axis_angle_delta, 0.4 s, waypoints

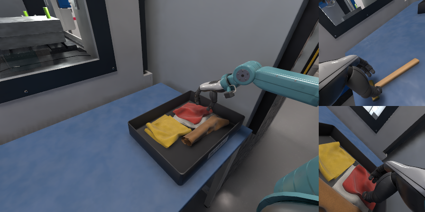R 455 -557 93, 9 0 -100, 100 0 9, 38, tips 15 20 124, 21 73 125, 4 74 125. L 405 325 63, -9 -20 -98, -98 17 5, 42, tips 15 -18 124, 21 -75 126, 4 -75 125. Base. Head -41 36. Camera 180 -58 470, 61 -54 -58, -66 -75 0

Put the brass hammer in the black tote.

right position: 0.8 2.1 4.4; rotation: 0.34 0.83 0.44 0.1; gripper: 3.9; thumb: 0.0 0.0 0.0; index: 0.0 0.1 0.0; middle: 0.0 0.0 0.0
left position: 0.0 0.0 0.0; gripper: 4.2; thumb: 0.0 0.0 0.0; index: 0.0 0.0 0.0; middle: 0.0 0.0 0.0
base: 0.0 0.0 0.0
head: 0.1 0.0
